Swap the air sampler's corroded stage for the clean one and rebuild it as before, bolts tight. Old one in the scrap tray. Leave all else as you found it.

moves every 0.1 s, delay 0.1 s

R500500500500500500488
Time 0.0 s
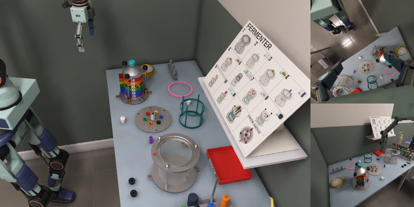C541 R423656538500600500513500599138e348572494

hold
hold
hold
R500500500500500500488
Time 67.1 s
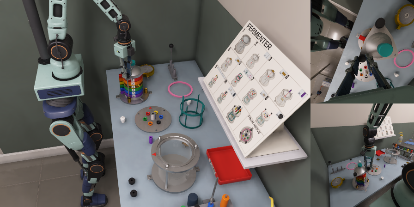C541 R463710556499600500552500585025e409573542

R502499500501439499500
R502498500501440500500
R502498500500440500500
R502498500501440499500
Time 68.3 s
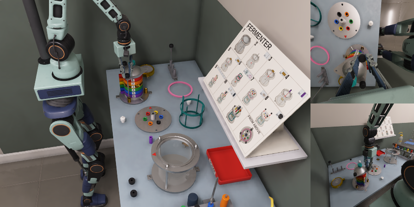C541 R463710556500600500415500447025e409573540

R501498500500441500500
R500500500500446500500
R500500500500466500500
hold
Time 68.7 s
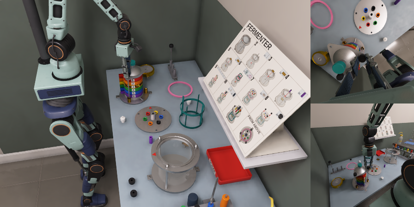C541 R463709556500600500481500402025e408573539

hold
hold
Re501500494
hold
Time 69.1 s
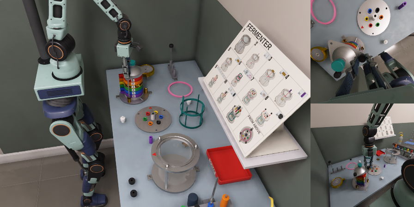C541 R463709556500600500485500401025e408573539

Re502501491
Re503501488
R500500500e503501488
Re503502488
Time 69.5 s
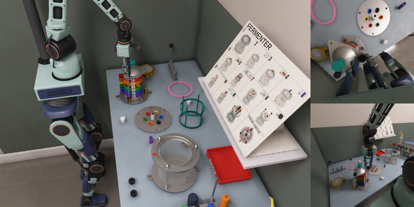C541 R463709556500600500485500401025e409573535

Re504502485
Re504503483
Re506504481
R500500500e507505478
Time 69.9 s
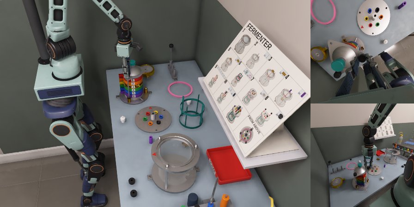C541 R463709556500600500485500401025e411574529

Re508506475
R499501499e509509472
Re510511470
Re511513468
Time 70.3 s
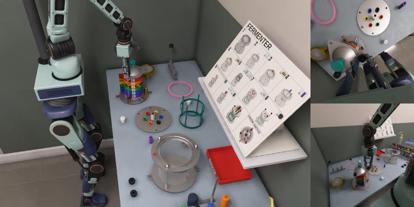C541 R463709556500600500485500401025e414576518

Re511514470
hold
hold
R500500501
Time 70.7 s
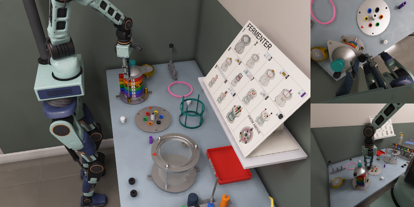C541 R463709555500600500485500401025e418581507

hold
hold
R500489500
R500477500
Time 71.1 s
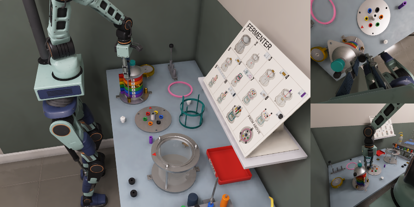C541 R463709556500600500485500401025e418581507

R499466500500499501500
R500457500e476501484
R500453500
R500453499
